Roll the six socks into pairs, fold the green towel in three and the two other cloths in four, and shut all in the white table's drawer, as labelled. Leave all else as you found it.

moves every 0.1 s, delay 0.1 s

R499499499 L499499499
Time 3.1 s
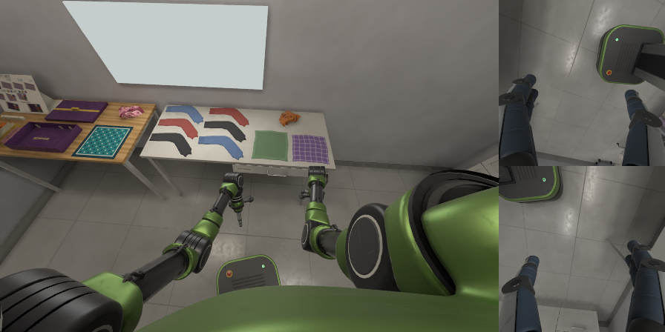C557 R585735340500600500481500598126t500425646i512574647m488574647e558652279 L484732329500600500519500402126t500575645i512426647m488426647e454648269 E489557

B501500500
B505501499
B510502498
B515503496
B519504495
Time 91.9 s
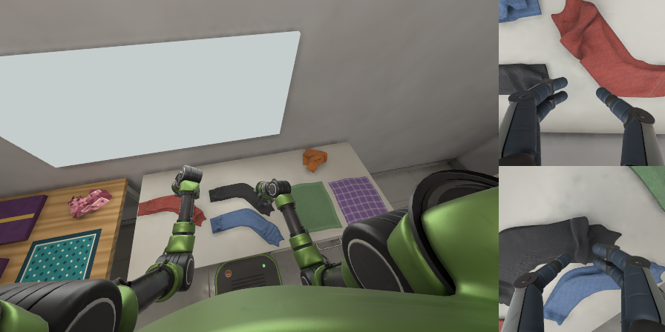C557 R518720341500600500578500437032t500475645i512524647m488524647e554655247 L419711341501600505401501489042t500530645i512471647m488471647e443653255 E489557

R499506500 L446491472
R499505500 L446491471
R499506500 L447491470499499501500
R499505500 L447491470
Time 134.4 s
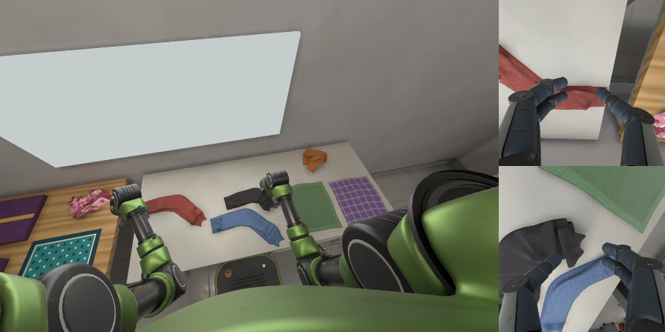C557 R529714336515597483563477426060t500461645i512538646m488538646e554655249 L369703313500600500401500484042t500530645i512471647m488471647e437655246 E489557

R512501486518500515500
R513502485518500515500
R511502487515500512500
R509502490511501509500
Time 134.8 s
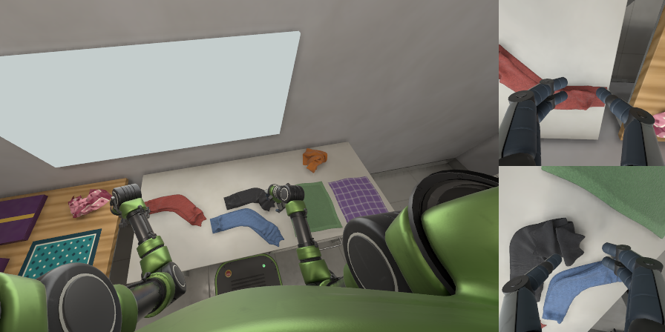C557 R532715333499600500565500424060t500461645i512538646m488538646e555653236 L369703313500600500401500484042t500530645i512471647m488471647e436655246 E489557

R505502494
hold
R501501499501500501500
hold
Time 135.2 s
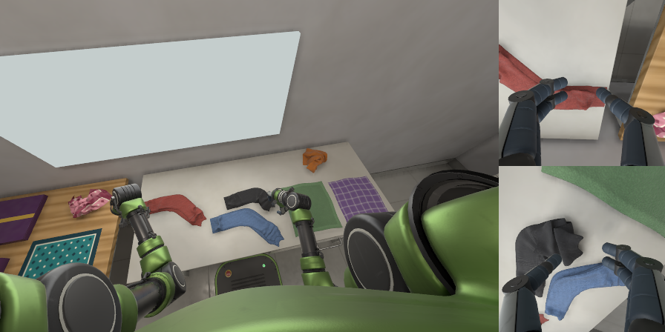C557 R534715332494600507564510424060t500461645i512538646m488538646e553651229 L369703313500600500401500484042t500530645i512471647m488471647e436655246 E489557

hold
hold
R501499499
R502499500 B500501500
R504499501 B499503500
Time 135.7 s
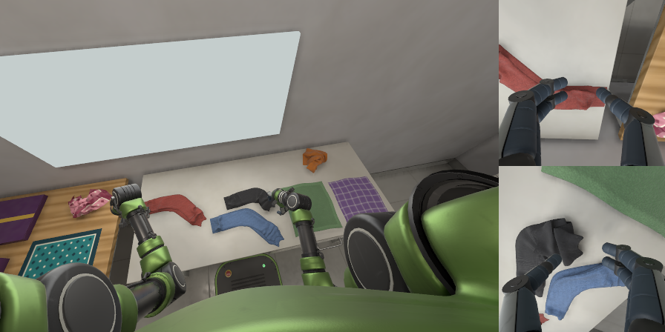C557 R534715332493599507564510424060t500461645i512538646m488538646e553651228 L369703313500600500401500484042t500530645i512471647m488471647e436655246 E489557

R505500502 B498505500
R507500503 B497507500
R508499504 B497509500
R511499505 B496510500
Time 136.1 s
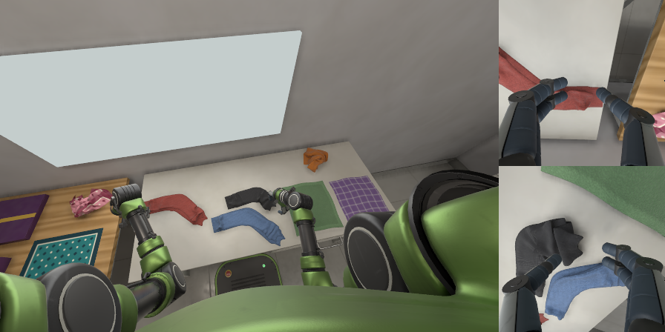C557 R535715332493599507564510424060t500461645i512538646m488538646e553651229 L369703313500600500401500484042t500530645i512471647m488471647e437655246 E489557

R512499507 B496511500
R514499508 B495512500
R515499509 B495513500
R516500509 B495514500
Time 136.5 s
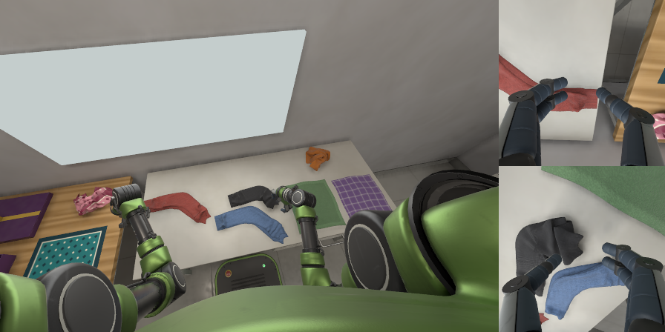C557 R539715335493599507564510424060t500461645i512538646m488538646e551652232 L369703313500600500401500484042t500530645i512471647m488471647e437655246 E489557

R517500509 B495515500
R518500510 B494516500
R519499510 B494516500
R519499510 B494516500
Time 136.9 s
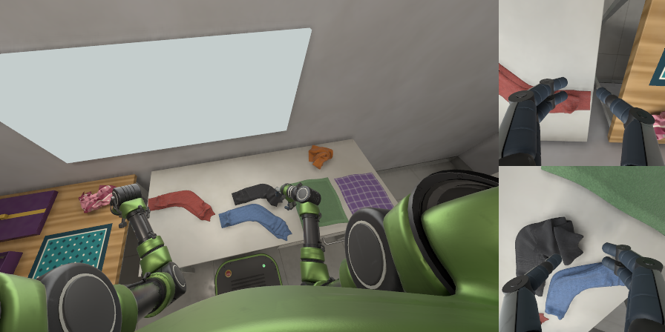C557 R546715339493599507564510424060t500461645i512538646m488538646e549653236 L369703313500600500401500484042t500530645i512471647m488471647e436655246 E489557

R519499510 B494516500
R519500510 B494516500
R519499510 B494516500
R518500510 B494515499
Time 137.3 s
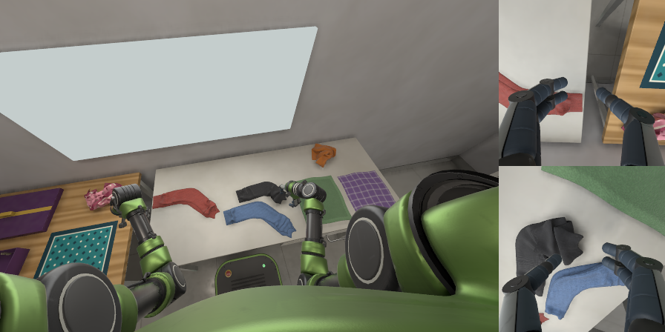C557 R552715342493599507564510424060t500461645i512538646m488538646e548654241 L369703313500600500401500484042t500530645i512471647m488471647e436655246 E489557

R517499509 B494515499
R516499509 B495514500
R515500508 B495513500
R514500507 B496511500
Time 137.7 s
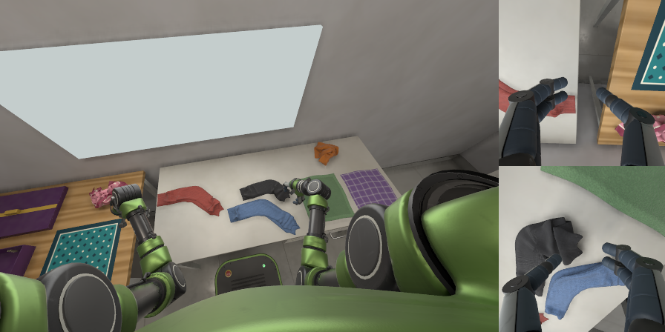C557 R557715345493599507564510424060t500461645i512538646m488538646e549654245 L369703313500600500401500484042t500530645i512471647m488471647e437655246 E489557

R513500506 B496510500
R511500505 B497508500
R509500505 B497507500
R507499503 B498505500
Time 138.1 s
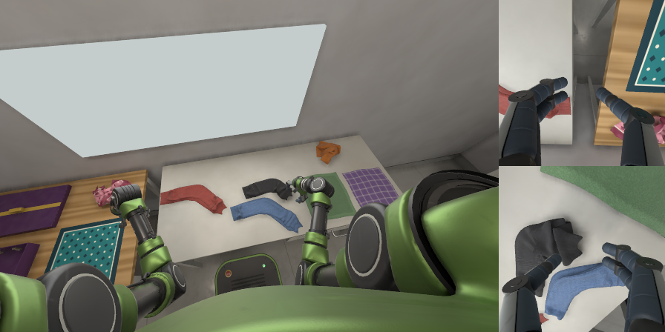C557 R561715348493599507564510424060t500461645i512538646m488538646e549655249 L369703313500600500401500484042t500530645i512471647m488471647e437655246 E489557

R505499502 B499504500
R503499501
hold
hold
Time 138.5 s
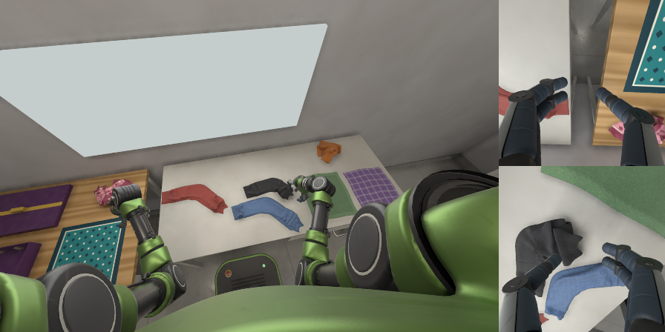C557 R562715349493599507564510424060t500461645i512538646m488538646e550655250 L369703313500600500401500484042t500530645i512471647m488471647e437655246 E489557

hold
hold
hold
hold
hold
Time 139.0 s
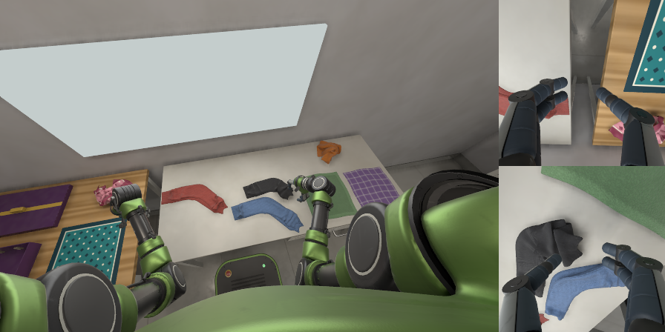C557 R562715349493599507564510424060t500461645i512538646m488538646e549655250 L369703313500600500401500484042t500530645i512471647m488471647e436655246 E489557

R500499499e500503500 L500502499e500503501
Re500508500 L500507499e500508500
Re500514500 L500513499e500514500
Re500518500 L501517499e500518500
Re500521501 L501520499e500521500
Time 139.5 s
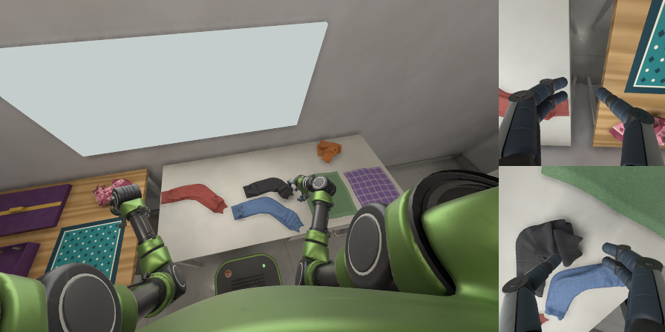C557 R562713349493599508564510424060t500461645i512538646m488538646e549655249 L369703313500600500401500484042t500530645i512471647m488471647e436655246 E489557

Re500522501 L501521499e500522501
Re500522501 L500520499e500521501
Re501518502 L500517499e499518501
R501500500 L500512500e499513501
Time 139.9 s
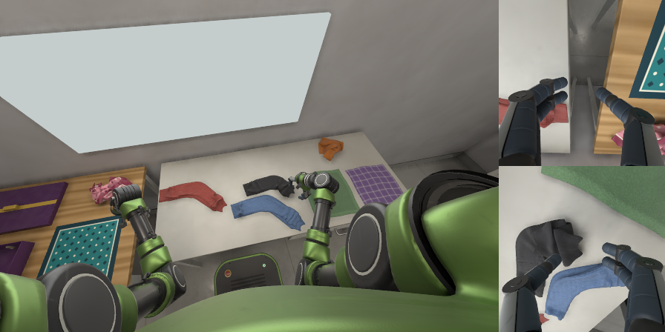C557 R562705348493599508564510424060t500461645i512538646m488538646e549656249 L369703313500600500401500484042t500530645i512471647m488471647e436655246 E489557

hold
hold
R500500499
hold
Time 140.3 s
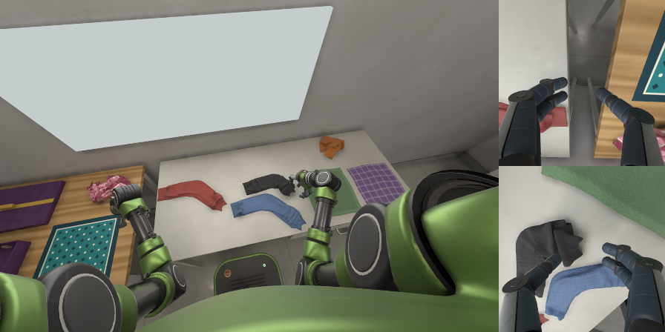C557 R562703349493599507564510424060t500461645i512538646m488538646e549655250 L369703313500600500401500484042t500530645i512471647m488471647e436655246 E489557

hold
R502501498503499503500t500508500i500492500m500492500
R503502496506497505500t500512500i500488500m500488500
R505504494510495509500t500512500i500488500m500488500
R506506494513494511500t500512500i500488500m500488500
R506508494514494513500t500503500i500497500m500497500
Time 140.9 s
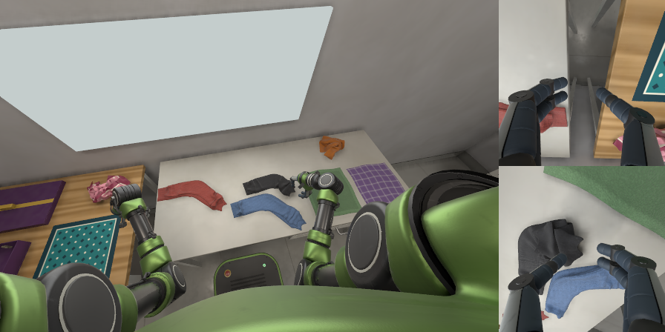C557 R563704348488599512566517427041t500471645i512529647m488529647e548655248 L369703313500600500401500484042t500530645i512471647m488471647e436654246 E489557

R506510495515494514500t500511497i500491498m500491498
R505512496515495515500t500501500i500499500m500499500 L500500499
R504514497514496515500t500510497i500492498m500492498
R503515498513497514500t500498502i500500501m500500501
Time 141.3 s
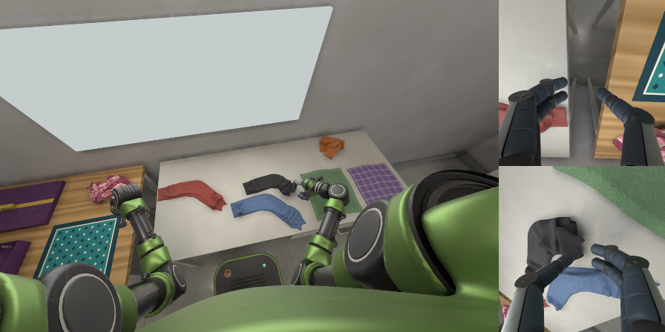C557 R564707347472592527566539436023t500480644i512521646m488521646e546655247 L369703313500600500401500484042t500530645i512471647m488471647e436655246 E489557

R501515499512499512500t500505499i500495499m500495499
R499516500510499510500t500496502i500502501m500502501
R498516501508500508500
R496515503506500506500
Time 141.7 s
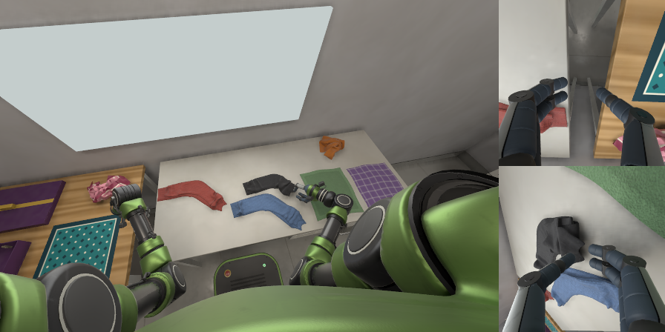C557 R564712347457581539560558445020t500481645i512518646m488518646e547655250 L369703313500600500401500484042t500530645i512471647m488471647e436655246 E489557

R494513505505500505500
R491509507
R489505509
R488501510
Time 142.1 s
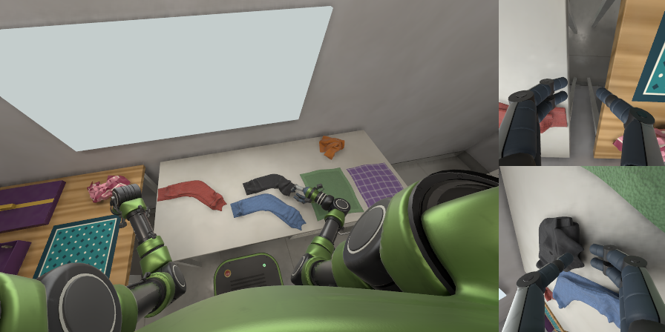C557 R562716349453577544557564448024t500479645i512520646m488520646e548655252 L369703313500600500401500484042t500530645i512471647m488471647e436655246 E489557

R487500511
R488500510
R488500510
R490499508
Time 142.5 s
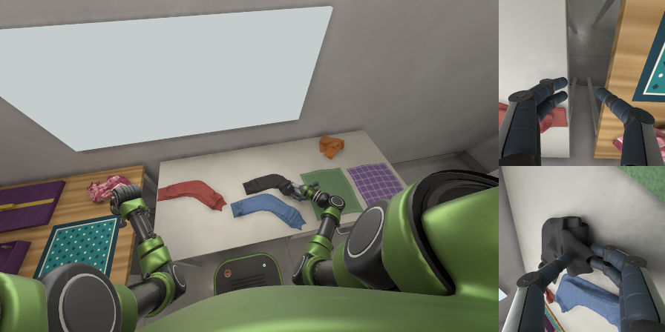C557 R558717353453577543557564448024t500479645i512520646m488520646e549655252 L369703313500600500401500484042t500530645i512471647m488471647e436655246 E489557

R493499506
R496499503
hold
hold
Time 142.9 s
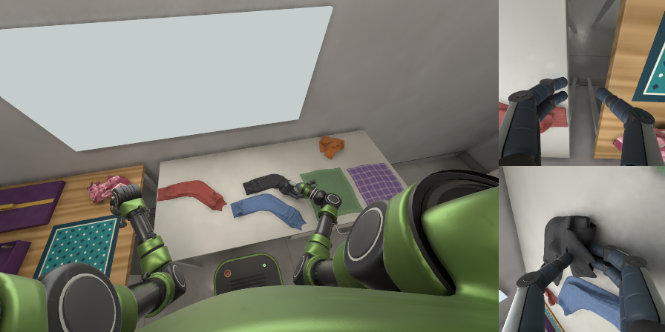C557 R555717355453577543557564448024t500479645i512520646m488520646e549655252 L369703313500600500401500484042t500530645i512471647m488471647e436655246 E489557

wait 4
R498500501t500503500i500497500m500497500
R497500503t500505500i500496500m500496500
R496500503m500496500
R497500502t500505500i500496500m500496500
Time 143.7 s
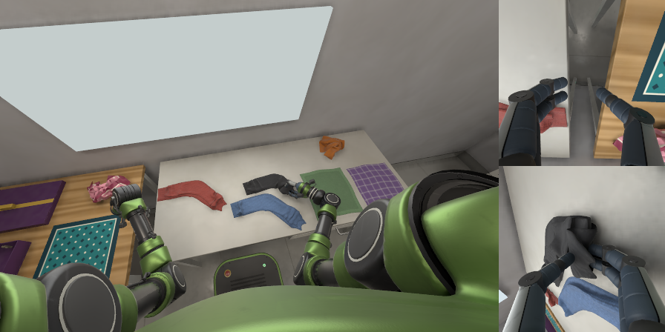C557 R554717356453577544557564448017t500482645i512517646m488517646e550655253 L369703313500600500401500484042t500530645i512471647m488471647e436655246 E489557

R498501501t500505500i500496500m500496500
R500502500t500505500i500496500m500496500
Rt500505500i500496500m500496500
R501502499t500505500i500496500m500496500
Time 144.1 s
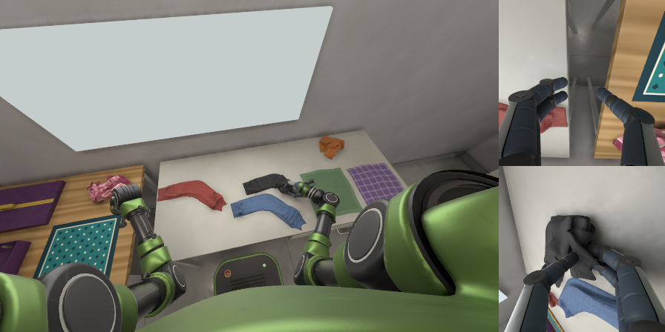C557 R554717356453577544557564448008t500488646i512513646m488513646e550655253 L369703313500600500401500484042t500530645i512471647m488471647e436655246 E489557

Rt500505500i500496500m500495500
Rt500505500i500495500m500495500
Rt500506500i500495500m500495500
R500500499t500507499i500494500m500494500
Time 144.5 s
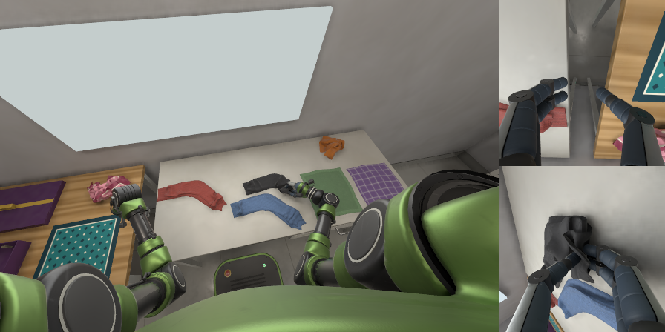C557 R554718356453577544557564448002t500491647i512510647m488510647e550655253 L369703313500600500401500484042t500530645i512471647m488471647e436655246 E489557

Rt500503498i500493499m500494499
Rt500502498i500492499m500492499
Ri500491498m500492498
Ri500494499m500495499
Rt500515493i500490495m500490495
Rt500525487i500484491m500484491
Rt500530483i500479488m500479488
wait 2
R500498499497500497500
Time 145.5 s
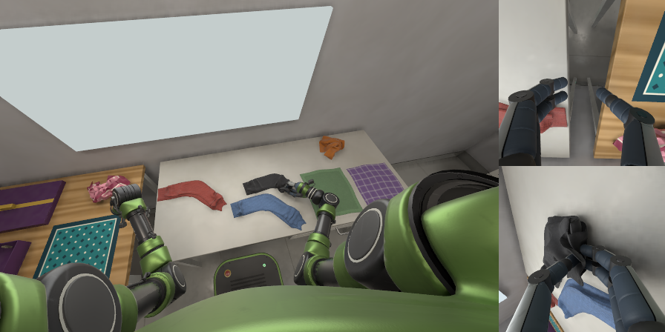C557 R554718356453577544557564448000t500491646i512506647m488504647e550655253 L369703313500600500401500484042t500530645i512471647m488471647e436655246 E489557

R500495500494500494500
R499492500491500490500
R498491501489500488500
R498491501488500486500
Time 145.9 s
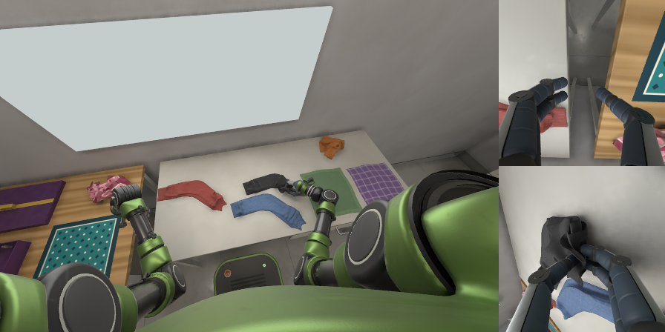C557 R554717356458583538561556444000t500491646i512506647m488505647e549655252 L369703313500600500401500484042t500530645i512471647m488471647e436655246 E489557

R498491502487500486500
R498491502487500486500
R497492502487500486500
R497493502487500485500
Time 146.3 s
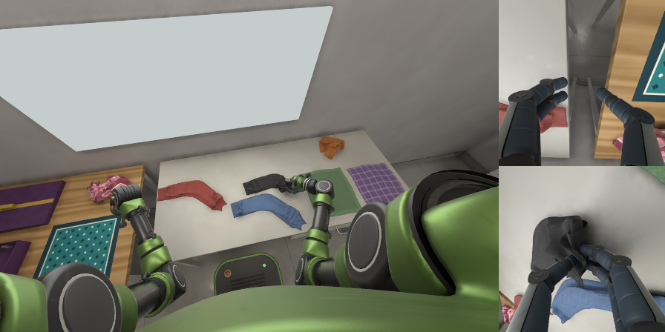C557 R553714357474594523569534437000t500491646i512506647m488505647e550655252 L369703313500600500401500484042t500530645i512471647m488471647e436655246 E489557

R497493503487500485500
R496493503487500485500
R496494503487501486500
R495495504487500486500
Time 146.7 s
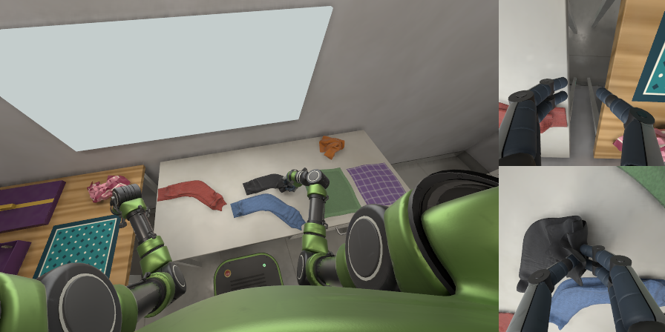C557 R552712357489599510573515433000t500491646i512506647m488505647e552655255 L369703313500600500401500484042t500530645i512471647m488471647e436655246 E489557

R495496504487500486500
R496497504489500488500
R497497502492500491500
R499498501
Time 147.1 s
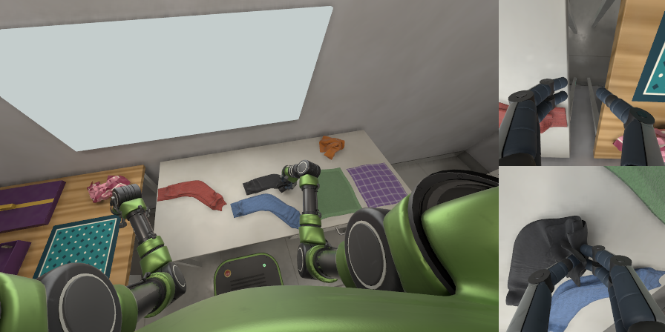C557 R551711358504600496574494433000t500492646i512506647m488505647e553655262 L369703313500600500401500484042t500530645i512471647m488471647e436655245 E489557

R500499499498500498500
hold
hold
hold
R499499501497499497500
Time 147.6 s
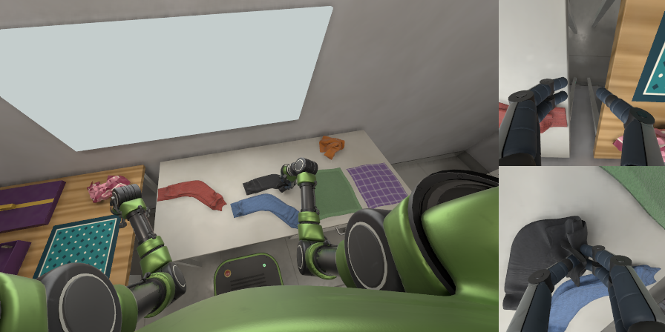C557 R551711359507600493573490433000t500492646i512506647m488505647e552655264 L369703313500600500401500484042t500530645i512471647m488471647e436655246 E489557

R498499502495499494500
R496498503491498490500
R495499504489497488500
R495498505488496486500
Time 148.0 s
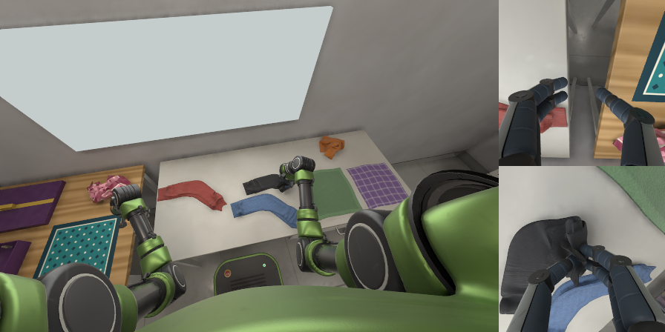C557 R551711359514598487573481435000t500492646i512506647m488505647e552654270 L369703313500600500401500484042t500530645i512471647m488471647e436655246 E489557

R494499505488496485500
R494499505488496485500
R493499505488496485500
R493499505488496485500
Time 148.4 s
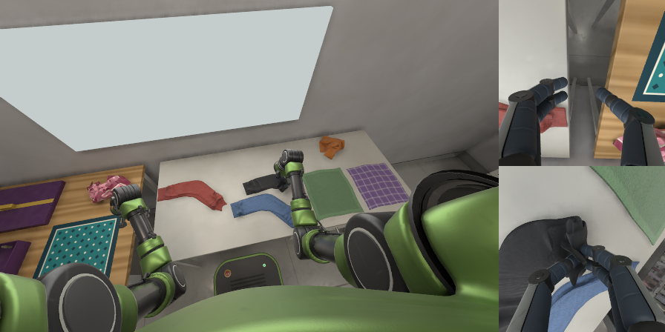C557 R549711360529593476572462441000t500492646i512506647m488505647e551653277 L369703313500600500401500484042t500530645i512471647m488471647e436655245 E489557

R493499504488496484500
R492500504488496484500
R492501505489495484500
R491502505489495485500
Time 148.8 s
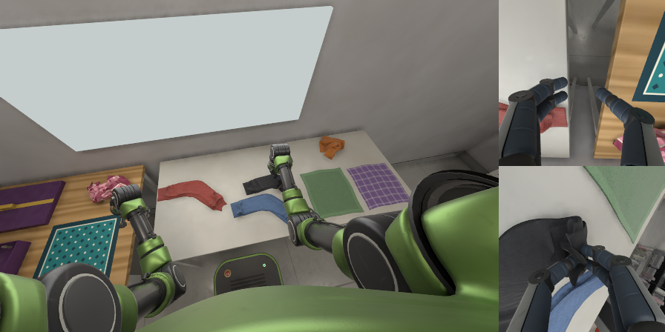C557 R547711362546582465565442451000t500492645i512506647m488505647e547650287 L369703313500600500401500484042t500530645i512471647m488471647e437655245 E489557

R491502505489495484500
R490503505489495484500
R490503505490495484500
R491503504492496487500
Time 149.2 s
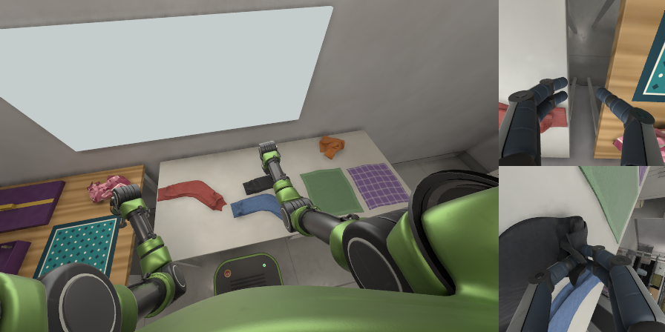C557 R545711364562566459555425464000t500492645i512506647m488505647e541645298 L369703313500600500401500484042t500530645i512471647m488471647e437655245 E489557

R494501503495497491500t500526485
R497500501497498495500
hold
hold
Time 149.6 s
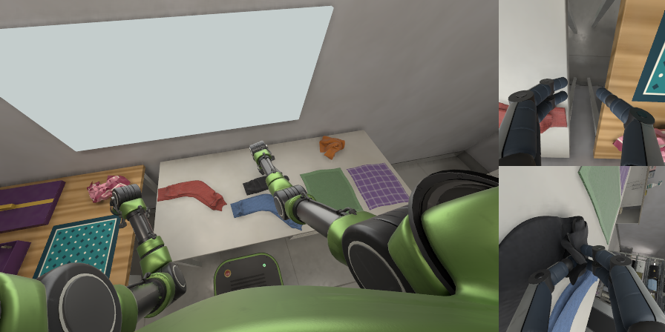C557 R543712365572554456546416472000t500492645i512506647m488505647e536639306 L369703313500600500401500484042t500530645i512471647m488471647e437655245 E489557

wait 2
Rt500523487i500481490m500483490
Rt500511494i500492495m500494495
Rt500496499i500505498m500506499
Rt500491500i500509499m500510500 L501499499
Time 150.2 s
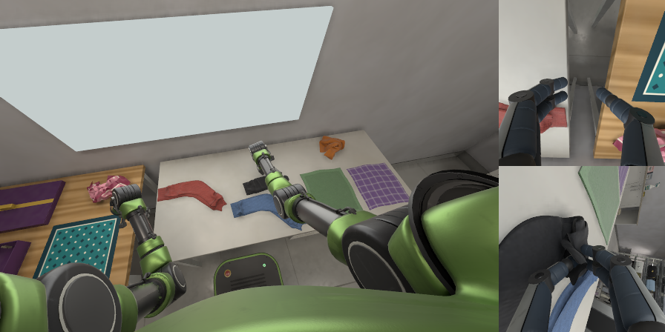C557 R542712365572554457546416472000t500492645i512507648m488506647e536639306 L369703313500600500401500484042t500530645i512471647m488471647e437655245 E489557

Rt500489501i500509499m500510500
hold
Rt500497500i500503500m500503500
hold
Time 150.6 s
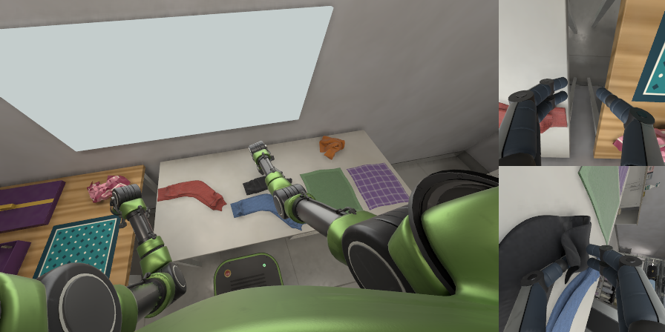C557 R542712365572554457546416472017t500482645i512516646m488516646e536639306 L369703313500600500401500484042t500530645i512471647m488471647e437655245 E489557

Rt500501500i500499500m500499500
hold
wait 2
R497498501501500501500t500493500i500508500m500508500
R494497503t500488500i500512500m500512500
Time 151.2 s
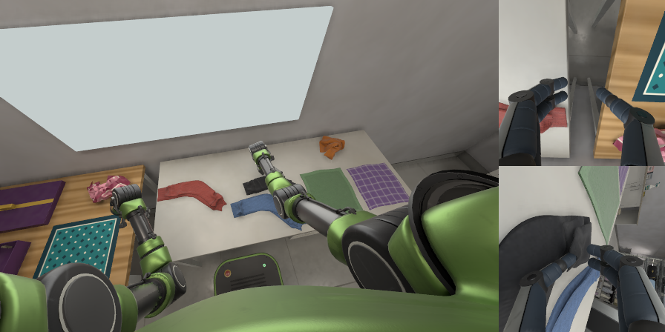C557 R542712365572554457546416472016t500483645i512516646m488516646e536639306 L369703313500600500401500484042t500530645i512471647m488471647e437655245 E489557

R489494506503500504500
R487491507504500507500
R487487507507500512500
R490484506509500515500
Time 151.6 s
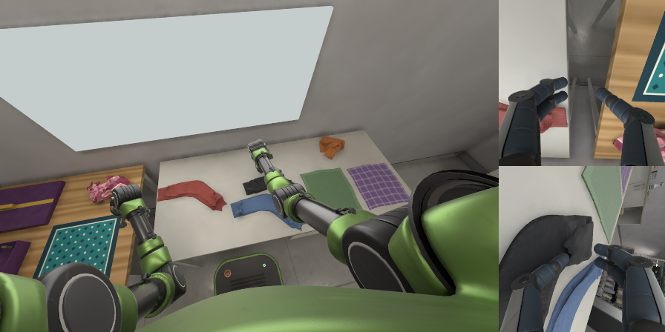C557 R539711367570558458549418470038t500472645i512527646m488527646e535639306 L369703313500600500401500484042t500530645i512471647m488471647e437655245 E489557

R494483504511501518500
R497484501512500520500
R501486498512500520500
R505487496512500520500
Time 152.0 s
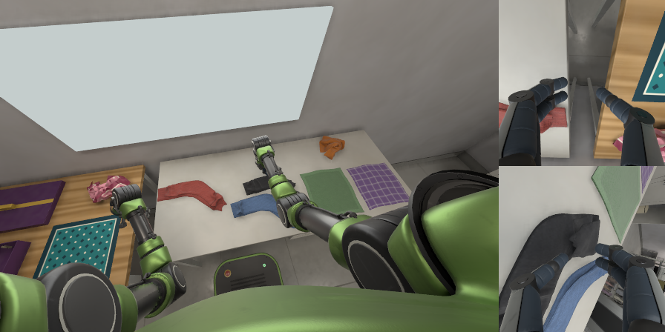C557 R536705369555577467565436460040t500471645i512527646m488528646e541646296 L369703313500600500401500484042t500530645i512471647m488471647e437655245 E489557

R509488495511500520500
R511488494511500520500
R513489492512500520500
R514491491512500520500
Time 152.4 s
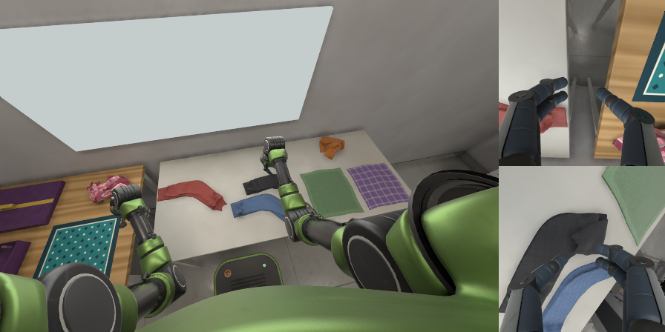C557 R537702368538589477577455454040t500471645i512528646m488528646e546649288 L369703313500600500401500484042t500530645i512471647m488471647e437655245 E489557

R515493490512500520500
R515495490512500520500
R515497490512500520500
R515500490512500520500
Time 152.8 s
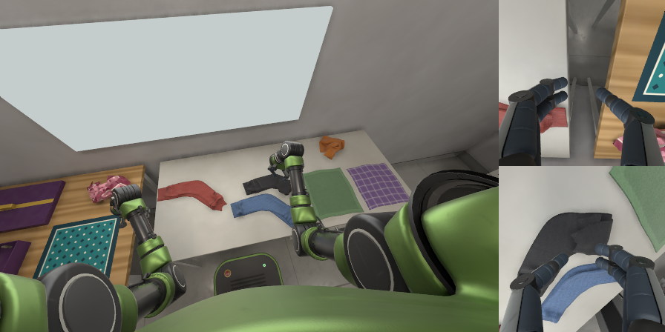C557 R541700366516598490584481450040t500471645i512528646m488528646e551653277 L369703313500600500401500484042t500530645i512471647m488471647e437655245 E489557

R516503490512500520500
R516505490511501519500
R514505491510501516500
R511505493508501512500
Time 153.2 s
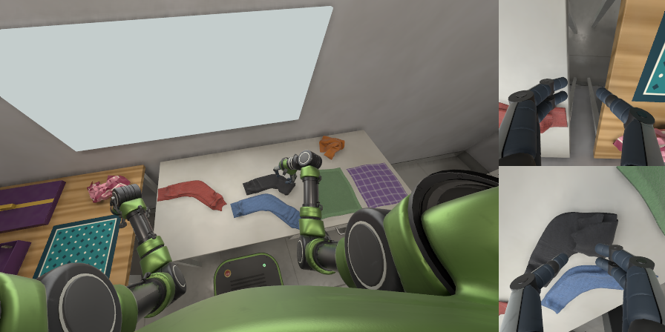C557 R546701363491599505585510449040t500471645i512528646m488528646e553655265 L369703313500600500401500484042t500530645i512471647m488471647e436655245 E489557

hold
hold
hold
hold
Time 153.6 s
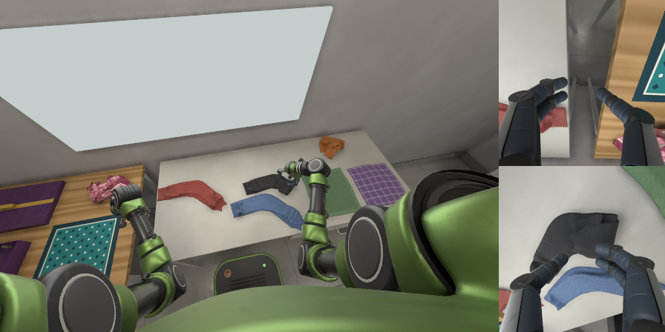C557 R548702362483598511584520449040t500471645i512528646m488528646e553655263 L369703313500600500401500484042t500530645i512471647m488471647e436655246 E489557

hold
hold
hold
R500500498
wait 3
B499500500
B490500500
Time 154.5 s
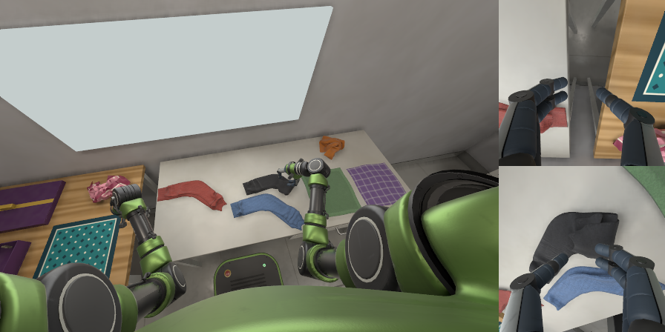C557 R548702361483598511584520449040t500471645i512528646m488528646e553655262 L369703313500600500401500484042t500530645i512471647m488471647e436655245 E489557

B475501500
B460501500
B454501501
B456501501
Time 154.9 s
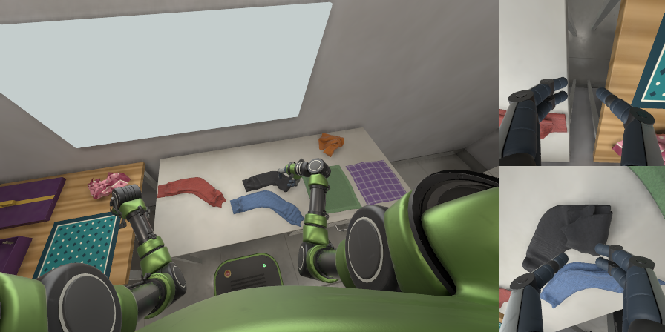C557 R548702359483598510584519449040t500471645i512528646m488528646e554655258 L370703311500600500401500484042t500530645i512471647m488471647e437654242 E489557

B468501500
hold
hold
hold
